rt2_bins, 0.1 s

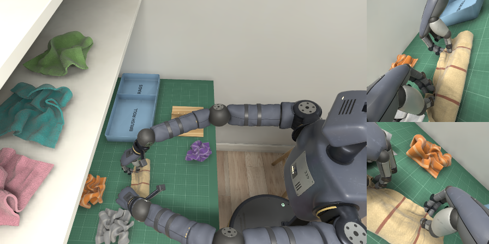R 755 -104 798, -15 5 -99, 98 14 -14, 8, tips 16 36 124, 24 59 125, 6 59 125, -10 40 64, -22 39 56. L 738 31 799, 5 -13 -99, -75 65 -12, 9, tips 15 -36 124, 24 -60 125, 6 -60 125, -10 -41 62, -21 -39 57. Base. Camera 513 447 1840, 3 -63 -78, -100 -4 0

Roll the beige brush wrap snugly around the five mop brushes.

0 129 128 128 128 128 128 196 128 128 128 128 126 128 128 126 128 128 128 129 128 128 128 129 128 128 128 128 128 198 128 129 128 128 128 128 128 129 128 128 128 129 128 128 128 128 128 128
